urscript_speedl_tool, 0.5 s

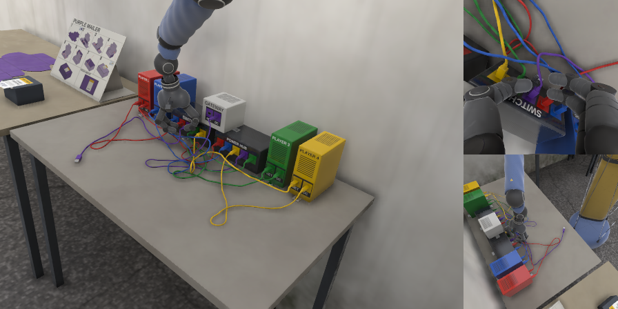R -120 622 1235, 19 97 17, -97 17 16, 26, tips 0 -26 159, 15 22 160, -15 22 160. Base. Camera 673, 5 50 87, 99 -11 0

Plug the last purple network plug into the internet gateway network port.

speedl(in_tool([0.018, 0.010, -0.047, -0.04, 0.04, 0.00]), a=5)
rq_move(216)
set_thumb([0.000, 0.003, 0.000])
set_index([0.000, 0.000, 0.000])
set_middle([0.000, 0.000, 0.000])
set_base([0.000, 0.000, 0.000])
